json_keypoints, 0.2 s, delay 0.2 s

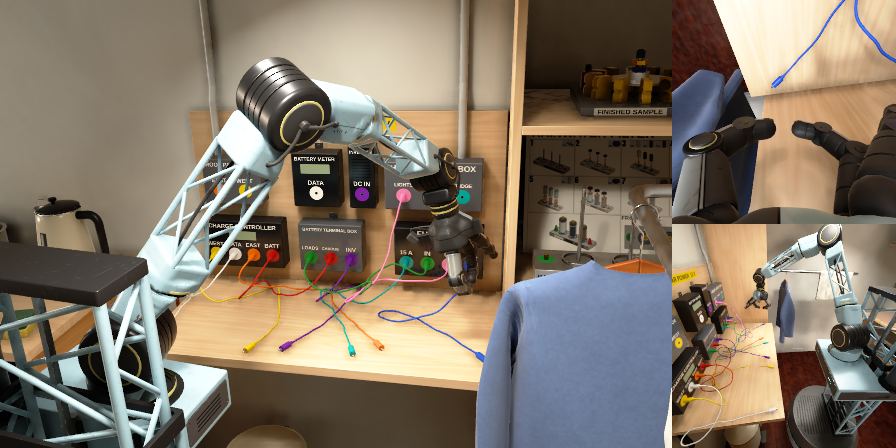R 571 -509 181, 5 -30 -95, 100 -5 6, 19, tips 0 -22 158, 30 125 157, 0 20 160, -30 124 157. Base. Camera -755 -720 836, 87 34 -35, 35 -94 -5
{"arm": {"points": [565.8, -473.4, 295.2, 552.1, -508.5, 179.6, 590.7, -510.2, 182.0], "thumb": [0.0, -22.3, 157.7], "index": [30.3, 125.0, 156.6], "middle": [0.0, 19.7, 160.1], "ring": [-30.3, 124.4, 157.0]}, "base": [0.0, 0.0, 0.000]}

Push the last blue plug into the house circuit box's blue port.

{"arm": {"points": [572.1, -470.3, 191.7, 559.4, -506.3, 76.3, 597.8, -507.7, 79.0], "thumb": [0.0, -22.7, 157.5], "index": [30.3, 125.5, 156.3], "middle": [0.0, 19.6, 160.0], "ring": [-30.3, 124.0, 157.7]}}
